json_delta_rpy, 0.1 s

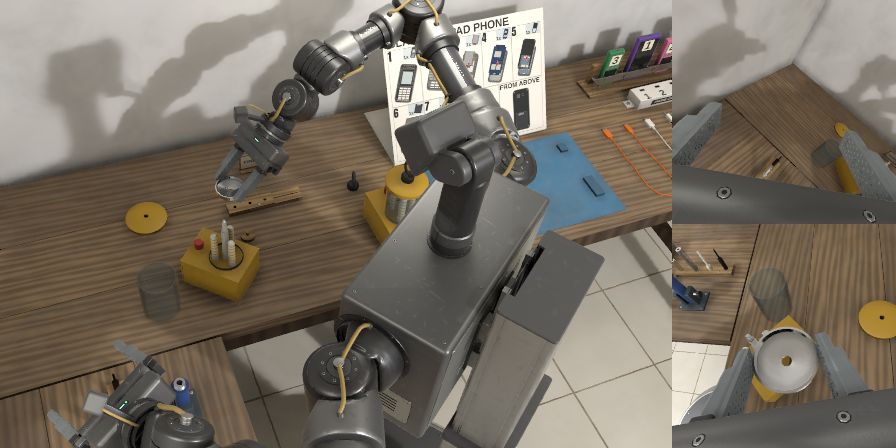R 515 -52 222, 23 69 -68, 94 -33 -1, 57. L 335 471 413, 90 -16 -40, -8 -97 21, 110. Base. Camera -173 770 1405, 31 -56 -77, -84 -55 7

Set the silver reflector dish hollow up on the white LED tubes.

{"right": {"position": {"x": -2.3, "y": 5.0, "z": -0.5}, "grip": 0.47}}
